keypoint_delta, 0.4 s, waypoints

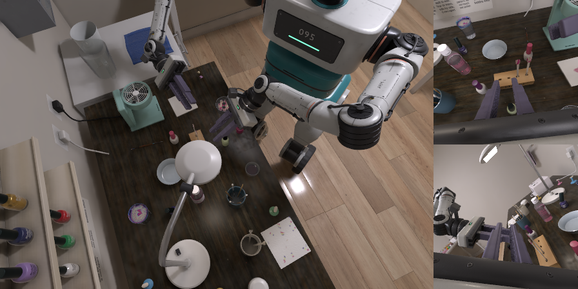R -123 788 502, 53 9 -84, -60 75 -29, 18. L -38 869 422, -62 74 -25, -36 1 93, 27. Base. Camera 994, -4 91 40, 100 4 0

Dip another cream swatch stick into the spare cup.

R500500500500500500500500500 L537427376534528522524525519 B500500500
